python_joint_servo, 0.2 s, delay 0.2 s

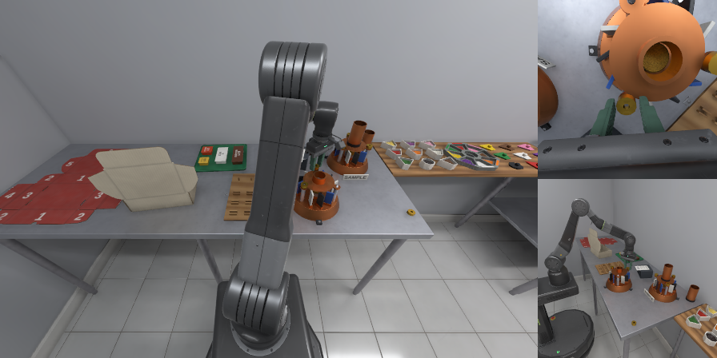R joints 23 37 75 0 67 125, 529 -268 141, 0 0 -100, -53 85 0, 34. Torso joints 418. Base. Head -6 42. Camera -85 -10 646, 74 -7 -67, -10 -99 0
arm.servo_j([0.397, 0.652, 1.315, -0.001, 1.171, 2.186])
arm.gripper.move(0.034)
torso.move(0.418)
base.move(0.000, 0.000, 0.000)
head.move(-0.101, 0.738)

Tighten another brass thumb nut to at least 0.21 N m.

arm.servo_j([0.396, 0.654, 1.312, -0.002, 1.175, 1.238])
